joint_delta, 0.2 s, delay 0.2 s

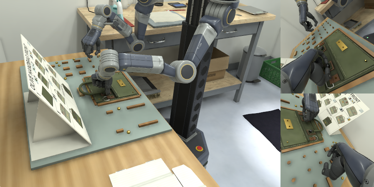R joints 74 17 -52 123 33 -98 -18, 400 -274 72, 0 0 -100, 96 26 0, 11, tips 17 28 106, 18 66 108, 6 43 74, -10 40 66, -22 39 59. L joints -1 53 -33 54 64 -94 -78, 512 -29 24, -1 0 -100, 34 94 -1, 4, tips 16 -34 106, 21 -60 108, 7 -45 70, -10 -42 62, -22 -41 56. Torso joints 554. Base. Camera 1077 736 640, -60 -58 -55, -72 70 4

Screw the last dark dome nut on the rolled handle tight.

R500501500499500500500501t500500501i500500500m500500500r500500499l500500500 L500500500498500500499496t496492498i503508497m500500500r500500499l500500500 B500500500
